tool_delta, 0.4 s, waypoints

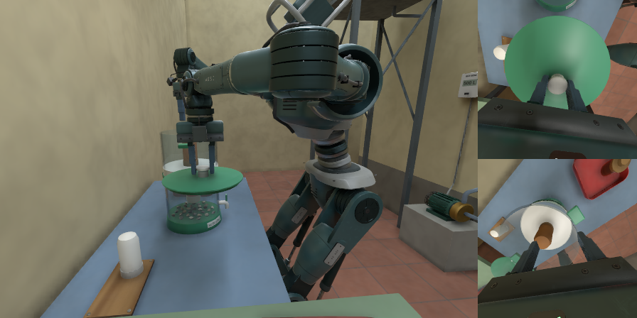R -189 44 881, 1 100 0, 35 0 94, 76. L -95 161 568, 0 100 0, 100 0 9, 35. Base. Camera 441, 0 23 97, 100 2 0

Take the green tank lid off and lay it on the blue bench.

R475452516500500553500 L501500654500500500466 B500500500
